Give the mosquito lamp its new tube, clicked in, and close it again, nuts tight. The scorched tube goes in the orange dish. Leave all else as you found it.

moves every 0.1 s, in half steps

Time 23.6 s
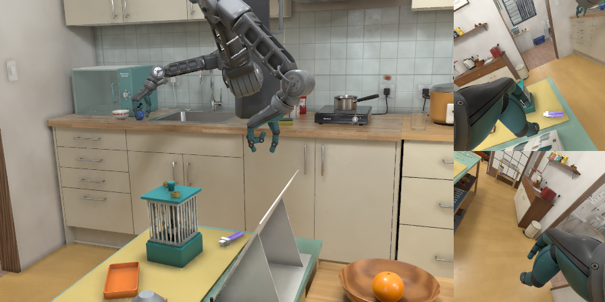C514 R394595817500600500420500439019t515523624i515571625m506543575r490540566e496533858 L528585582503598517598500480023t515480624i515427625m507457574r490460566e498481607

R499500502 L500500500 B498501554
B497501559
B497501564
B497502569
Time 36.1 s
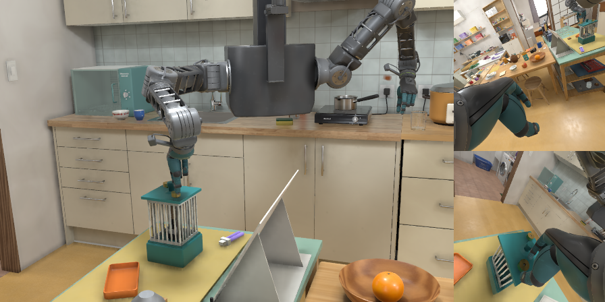C514 R463606565500600500486500599018t516524624i515570625m507543574r490540566e448540623 L676585733482598501505500600023t515480624i515427625m507457574r490460566e656481700

R497500501500606500500
R497500501500608500500e461508519 Le500500500
R499504502500608500500
R500504500500608500500
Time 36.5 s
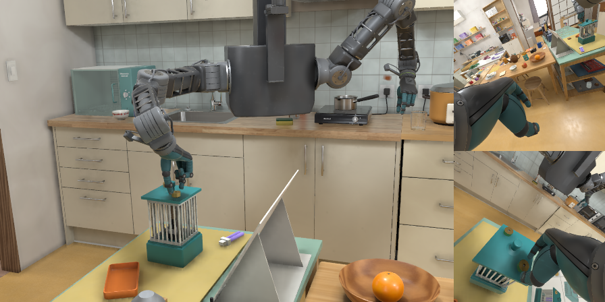C514 R462606565499600500559501581018t516524624i515570625m507543574r490540566e441543626 L676585733482598501505500600023t515480624i515427625m507457574r490460566e656481700

R499504502500608500500
R499504502500608500500
R499504502498608499500
R499504502498608499500e419488582 Le500500500
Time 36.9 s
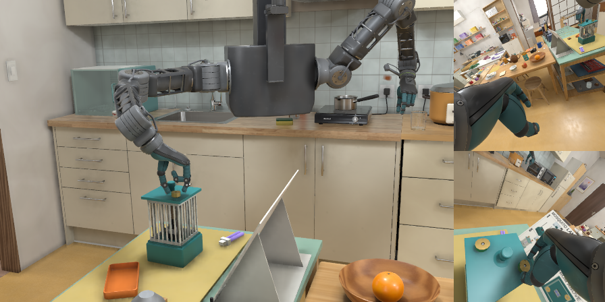C514 R462608565499600500599501517018t516524624i515570625m507543574r490540566e424543639 L676585733482598501505500600023t515480624i515427625m507457574r490460566e656481700

R499504502498608499500
R499506502498606499500
R501508503498594499500
R502508501498584499500
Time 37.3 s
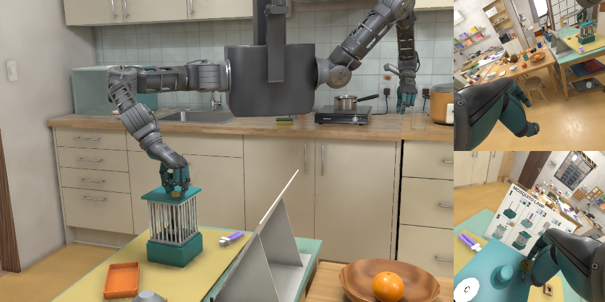C514 R462609565499600501586501448018t516524624i515570625m507543574r490540566e411541654 L676585733482598501505500600023t515480624i515427625m507457574r490460566e656481700

R502506501497568501500
R502502501498540499500
R502502501498514499500
hold
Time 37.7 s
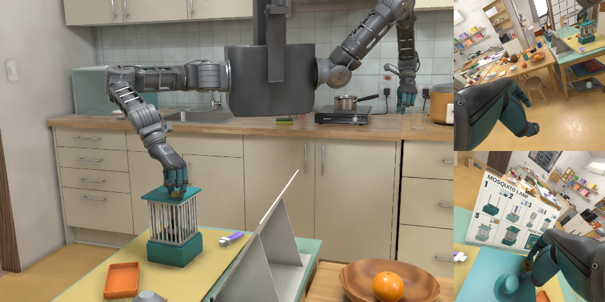C514 R462609565500600500570500429018t516524624i515570625m507543574r490540566e409540660 L676585733482598501505500600023t515480624i515427625m507457574r490460566e656481700

hold
hold
R500502500t499505500i500495500
R501504503
Ri500494500
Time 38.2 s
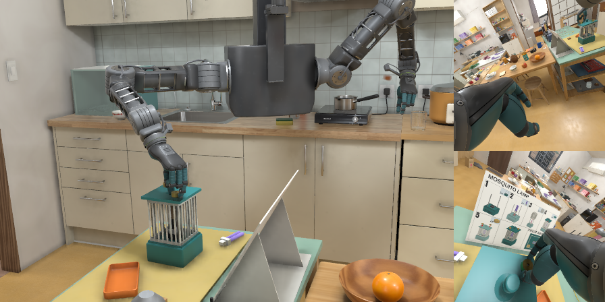C514 R462610565500600500570500429013t515527625i515566626m507543574r490540566e408540660 L676585733482598501506500600023t515480624i515427625m507457574r490460566e656481700

Rt500499500i500494500
Rt500502499i500497499
R500500500500496500500t501508498i501493498m500500499r500500499
R500502500502468501500t502514497i502490497m500500497r500500497
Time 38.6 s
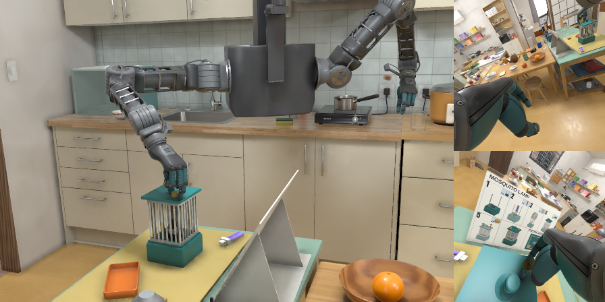C514 R462610565500600500572500431012t515527624i515565625m507544574r490540565e408540660 L676585733482598501505500600023t515480624i515427625m507457574r490460566e656481700

R500500500500440500500t501514497i502488497
R503500499501420498500i502487496m500500497r500500497
R502500501501404498500m500500497r500500497
R503500499500390500500m500500497
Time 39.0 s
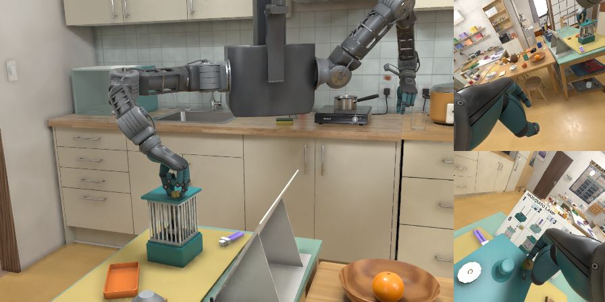C514 R462610565500600500599500485011t515528624i515564625m507544570r490540561e414542651 L676585733482598501505500600023t515480624i515427625m507457574r490460566e656481700

R504500500498384499500m500500497r500500497
R503500502499382497500
R502500501500382500500m500500497r500501497
R502500501500382500500e594498428
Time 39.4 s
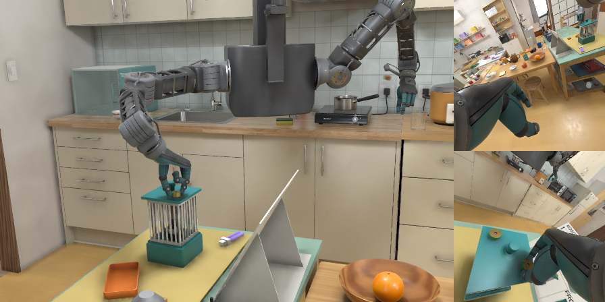C514 R462610566501600499578500563011t515528624i515563625m507544566r490541558e429545634 L676585732482598501506500600023t515480624i515427625m507457574r490460566e656481700

R502500501499384502500m500500497r500501498
R502500501501384503500
R502500501501382503500
R502500501501382503500i502489497m500501498r500501499
